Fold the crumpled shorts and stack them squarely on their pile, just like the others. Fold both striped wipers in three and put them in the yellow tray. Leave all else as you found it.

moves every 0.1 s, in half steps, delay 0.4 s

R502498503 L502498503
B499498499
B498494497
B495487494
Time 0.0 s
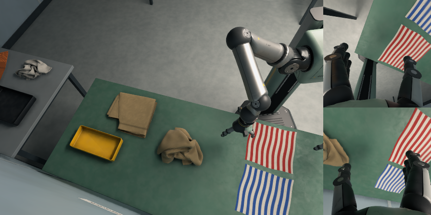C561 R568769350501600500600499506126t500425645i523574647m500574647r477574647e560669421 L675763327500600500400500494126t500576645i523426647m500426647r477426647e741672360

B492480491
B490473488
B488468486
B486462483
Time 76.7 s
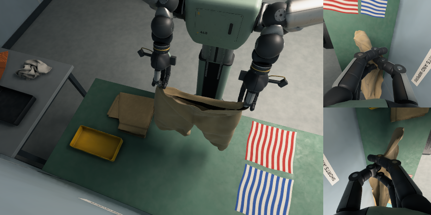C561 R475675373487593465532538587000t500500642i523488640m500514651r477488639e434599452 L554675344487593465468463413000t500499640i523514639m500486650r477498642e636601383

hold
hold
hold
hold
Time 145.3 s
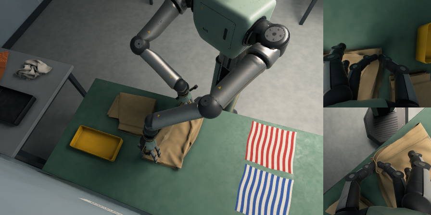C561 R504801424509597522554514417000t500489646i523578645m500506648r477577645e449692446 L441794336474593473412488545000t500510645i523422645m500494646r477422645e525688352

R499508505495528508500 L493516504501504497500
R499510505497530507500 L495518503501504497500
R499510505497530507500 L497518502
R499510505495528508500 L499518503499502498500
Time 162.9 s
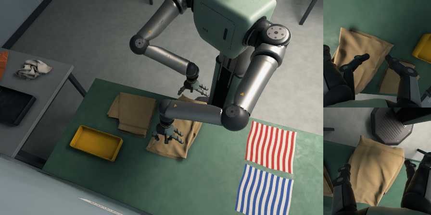C561 R514793432500600500600500496126t500424645i523603629m500574647r477603629e449688444 L468773349481597482402482503036t500528645i523398629m500474646r477398629e542674332

hold
B499499501
B495497504
B488493509
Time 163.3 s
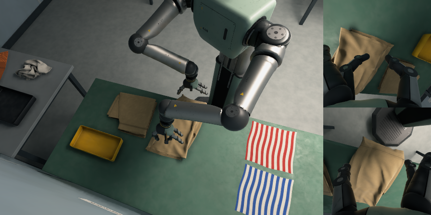C561 R513793433500600500600500499126t500424645i523603629m500574647r477603629e448687444 L468773349481597482402482503036t500528645i523398629m500474646r477398629e542674332

B480488515
B472483521
B464479527
B458476532
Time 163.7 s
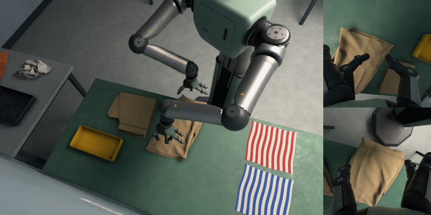C561 R513793433500600500600500499126t500424645i523603629m500574647r477603629e448687445 L469773349482597482402482502036t500528645i523398629m500474646r477398629e543674333

B454473535
B449469539
B446466542
B444465544
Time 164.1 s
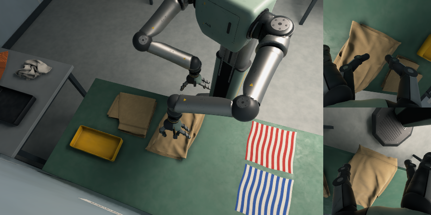C561 R520793443500600500600500505126t500424645i523603629m500574647r477603629e454687450 L481773356483597481402482496036t500528645i523398629m500474646r477398629e556674344

B442463546
B441463546
B442464545
B442465545
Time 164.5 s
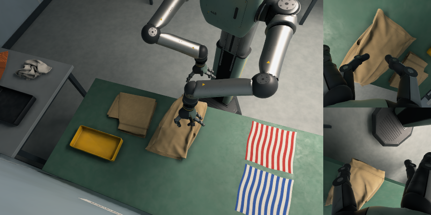C561 R530792462500600500599500517126t500424645i523603629m500574647r477603629e464687461 L501773371485597479403482485036t500528645i523398629m500474646r477398629e577674368

B446466542
B449469539
B453471537
B459475532
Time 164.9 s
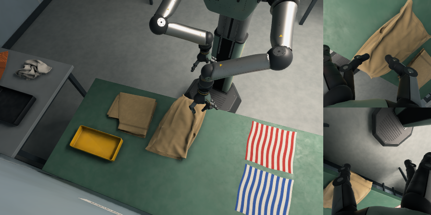C561 R539792486500600500595500530126t500424645i523603629m500574647r477603629e474687476 L523773392488597477406482472036t500528645i523398629m500474646r477398629e599674400

B465479527
B472484522
B479488516
B486492511
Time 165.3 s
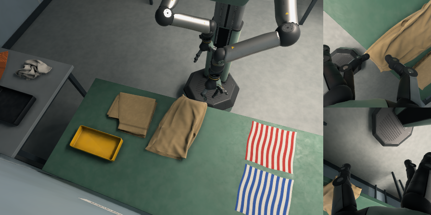C561 R544792508500600500591500542126t500424645i523603629m500574647r477603629e481687490 L540772413491597476410482460036t500528645i523398629m500474646r477398629e614674429

B494496505
hold
hold
hold
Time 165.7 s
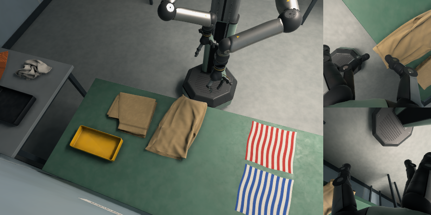C561 R546792521500600500588500548126t500424645i523603629m500574647r477603629e484687499 L548772426493597475413482454036t500528645i523398629m500474646r477398629e621674447

hold
hold
hold
hold
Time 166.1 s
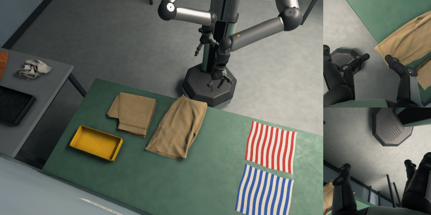C561 R546793522500600500587500549126t500424645i523603629m500574647r477603629e484687500 L549773427493597475413482453036t500528645i523398629m500474646r477398629e621674449

hold
hold
R501506502e498506501 L501506502e498508501
R500520504e498520501 L500520504e498524501
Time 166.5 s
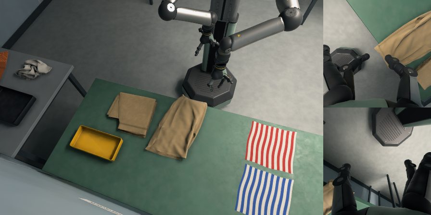C561 R546792523500600500587500549126t500424645i523603629m500574647r477603629e484687500 L549772427493597475413482454036t500528645i523398629m500474646r477398629e622674449

R500536504e497536502 L500536504e497538499
R500548500e495546503 L499546503e496546500
R500548500e497546502 L500546500e496546500
R498546501e497544502 L500544500e498546501
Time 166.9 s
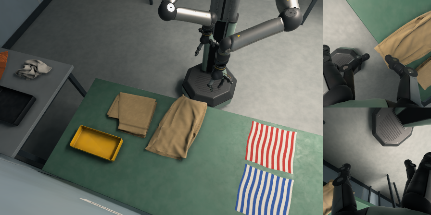C561 R546793522500600500587500549126t500424645i523603629m500574647r477603629e484688500 L549773427493597475413482454036t500528645i523398629m500474646r477398629e622674449

R499542503e497540502 L501540502e498544501
R499536503e497536499 L502536503e498538501
R501536502e497538499 L500536504e497540499
R501534502e497538499 L499534503e497542499
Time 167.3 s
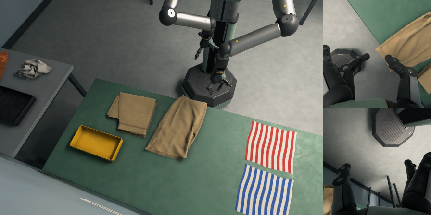C561 R546803522500600500587500549126t500424645i523603629m500574647r477603629e484697500 L549783427493597475413482453036t500528645i523398629m500474646r477398629e621684450

R499524503e496528498 L499524503e499532498
Le497514499
hold
hold
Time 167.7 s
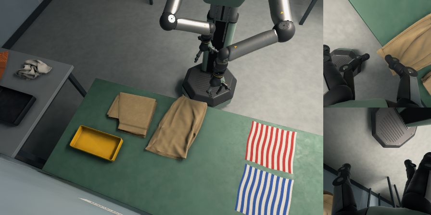C561 R546812522500600500587500549126t500424645i523603629m500574647r477603629e484706500 L549792427493597475413482454036t500528645i523398629m500474646r477398629e621692449

L501500502
R501500502
R496500498500498500500t500503500m500497500 L501500502t500502500m500497500
R483496484498494501500t500506500m500494500 L502500508499496505500t500506500m500494500
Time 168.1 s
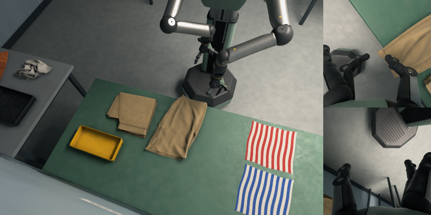C561 R546815522500600500587500549126t500424645i523603629m500574647r477603629e484709500 L549795427493597475413482454036t500528645i523398629m500474646r477398629e622696449

R467494469497490502500t500509500m500491500 L503500512496494509500t500506500m500493500
R454492455496484505500t500510500m500490500 L505502516496492512500t500505500
R444490447496480505500t500510500m500490500 L507502515495490515500
R439488439494476506500t500508499m500490499 L506504517494488518500
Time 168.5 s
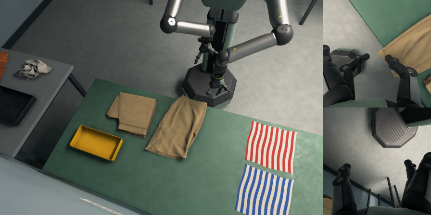C561 R546815522500600500587500549126t500425645i523603629m500573647r477603629e484709500 L549795427493597475413482454037t500528645i523398629m500474646r477398629e622696449

R433488433494474506500t500507499m500490499e457452514 L507506519495488519500
R434488430494472506500t500506500m500490500e458460519 L507506519495488519500
R438490430493470507500t500506500m500489500e451482527 L506506517494488518500
R445492433494468509500t500507500m500489500e461486521 L506508517493488519500
